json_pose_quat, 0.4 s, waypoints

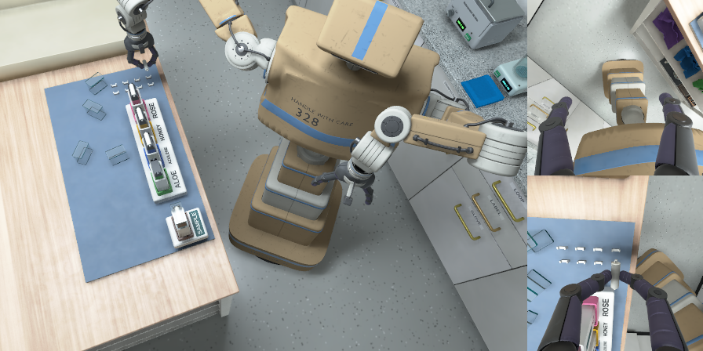R -30 -653 116, 0 0 -100, -65 76 0, 7, tips 0 -12 146, 0 12 146. L 270 85 310, 0 0 -100, 0 -100 0, 126, tips 0 75 146, 0 -74 147. Base. Camera 725 -76 1269, -40 -4 -91, -32 94 10
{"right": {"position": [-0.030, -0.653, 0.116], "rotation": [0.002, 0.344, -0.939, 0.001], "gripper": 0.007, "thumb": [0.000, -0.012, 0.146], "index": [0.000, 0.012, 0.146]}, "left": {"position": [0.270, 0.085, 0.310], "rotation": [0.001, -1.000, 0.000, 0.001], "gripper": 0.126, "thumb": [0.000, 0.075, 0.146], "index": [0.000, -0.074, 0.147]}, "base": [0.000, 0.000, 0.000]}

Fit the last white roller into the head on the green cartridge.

{"right": {"position": [-0.012, -0.641, 0.170], "rotation": [0.001, 0.344, -0.939, -0.002], "gripper": 0.000, "thumb": [0.000, 0.000, 0.140], "index": [0.000, -0.007, 0.137]}, "left": {"position": [0.270, 0.084, 0.311]}}
